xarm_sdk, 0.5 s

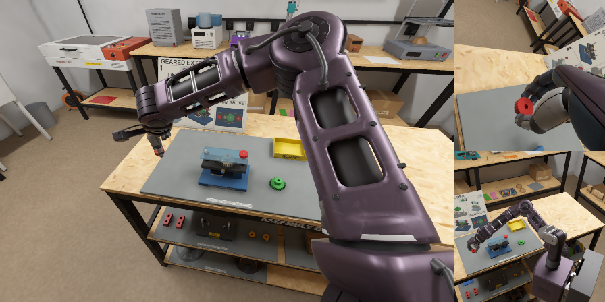R 559 -14 151, -1 1 -100, 100 10 -1, 21, tips 13 22 104, 20 56 105, 5 56 105, -8 36 47, -18 35 43. Base. Head -24 42. Camera 128 -36 492, 68 -30 -67, -40 -92 0
arm.set_servo_cartesian([559.1, -13.5, 150.6, -179.5, -0.4, 95.6])
arm.set_gripper_position(221)
arm.move_thumb(12.6, 22.4, 104.3)
arm.move_index(20.1, 56.4, 105.3)
arm.move_middle(4.7, 55.6, 105.1)
arm.move_ring(-8.2, 35.8, 46.8)
arm.move_little(-18.3, 34.9, 42.7)
base.move(0.0, 0.0, 0.0)
head.move(-23.7, 41.7)

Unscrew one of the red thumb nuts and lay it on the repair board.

arm.set_servo_cartesian([562.2, -1.6, 51.6, -179.9, 0.2, 67.9])
arm.set_gripper_position(65)
arm.move_thumb(13.7, 38.4, 99.7)
arm.move_index(18.8, 48.0, 103.0)
arm.move_middle(4.7, 48.1, 102.2)
arm.move_ring(-8.3, 35.5, 47.0)
arm.move_little(-17.9, 34.4, 43.1)
head.move(-23.5, 41.8)
